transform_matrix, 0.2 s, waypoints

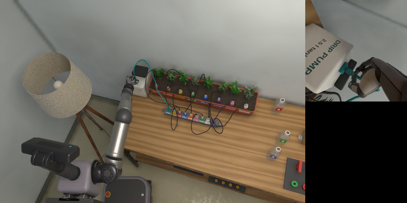R 737 -213 989, 65 -63 -44, 70 71 1, 0, tips 15 30 89, 15 46 92, 6 37 53, -8 36 47. Base. Camera -180 -566 2460, 44 14 -89, 3 -99 -15
matrix: -0.302 0.701 0.646 0.737 0.316 0.713 -0.626 -0.213 -0.899 0.015 -0.437 0.989; gripper: 0.000; thumb: 0.015 0.030 0.089; index: 0.015 0.046 0.092; middle: 0.006 0.037 0.053; ring: -0.008 0.036 0.047
base: 0.000 0.000 0.000

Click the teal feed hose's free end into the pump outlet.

matrix: -0.315 0.699 0.642 0.736 0.312 0.715 -0.625 -0.212 -0.896 0.003 -0.444 0.990; gripper: 0.007; thumb: 0.014 0.022 0.091; index: 0.014 0.056 0.091; middle: 0.006 0.036 0.059; ring: -0.008 0.034 0.054
